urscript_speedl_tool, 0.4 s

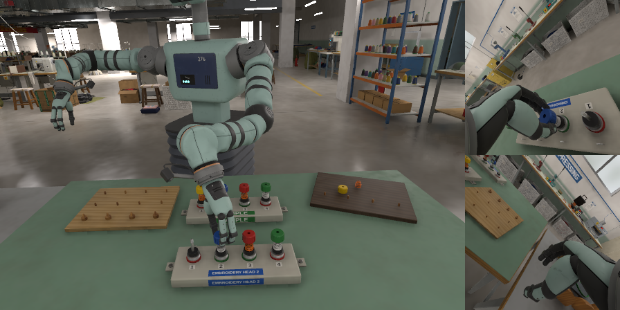R -591 254 960, -1 100 0, -8 0 -100, 50, tips 12 8 105, 20 71 106, 5 70 106. L -38 377 484, 0 100 0, -56 0 83, 23, tips 13 -20 105, 20 -57 106, 5 -56 106. Base. Camera 457, -1 37 93, 100 3 0

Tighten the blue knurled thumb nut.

speedl(in_tool([0.002, 0.000, -0.001, 0.00, 0.00, 0.00]), a=5) # right
rq_move(95) # right
set_thumb([0.000, 0.000, 0.000]) # right
set_index([0.000, 0.000, 0.000]) # right
set_middle([0.000, 0.000, 0.000]) # right
speedl(in_tool([-0.002, 0.000, 0.001, -0.01, 0.00, 1.32]), a=5) # left
rq_move(241) # left
set_thumb([0.006, -0.065, -0.026]) # left
set_index([-0.003, 0.034, -0.013]) # left
set_middle([0.000, 0.023, -0.014]) # left
set_base([0.000, 0.000, 0.000])
